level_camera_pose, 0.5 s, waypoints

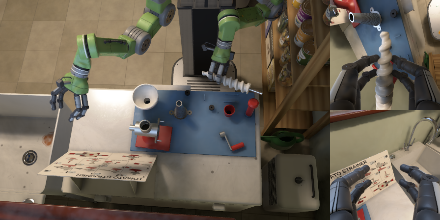R -456 1016 376, -46 57 -68, -83 0 56, 64, tips 18 -40 147, 18 40 146, -18 40 146, -18 -40 146. L 100 1243 590, -16 83 -53, 43 55 72, 22, tips 18 19 145, 18 -19 145, -18 -23 146, -18 23 146. Base. Camera 1424, -9 94 34, 99 10 0
R386754344454557432417500556064t500500500i500500500m500500500r500500500 L525811398484583447543555572022t500500500i500500500m500500500r500500500 B500500500

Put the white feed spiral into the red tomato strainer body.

L525807389480575437582549531007t500476489i500537479m500543475r500459478
